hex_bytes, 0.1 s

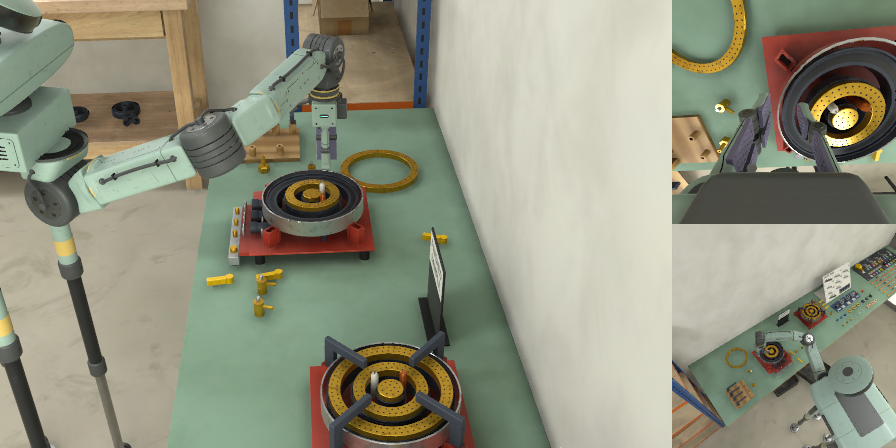R -34 869 1570, 0 100 1, -3 1 -100, 34. Base. Camera 1005, -1 56 83, 100 1 0

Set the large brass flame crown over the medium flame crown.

8966D989A7EC7EF9A4B72800800800
